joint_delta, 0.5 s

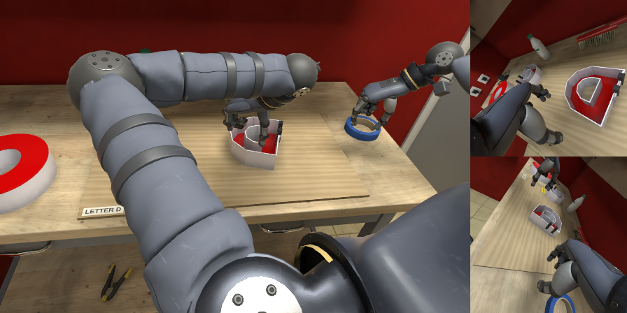R joints 66 69 -57 104 101 -69 -29, 507 -289 131, 0 0 -100, 51 86 0, 29, tips 15 16 125, 15 77 126, 6 43 74, -10 40 66, -21 39 60. L joints 103 20 -97 107 67 -100 116, 519 54 150, 0 -1 -100, -86 -52 0, 76, tips 15 -1 124, 24 -92 125, 6 -92 125, -10 -40 66, -21 -39 59. Torso joints 710. Base. Camera -5 281 587, 69 -27 -67, -31 -95 6

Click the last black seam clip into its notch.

done
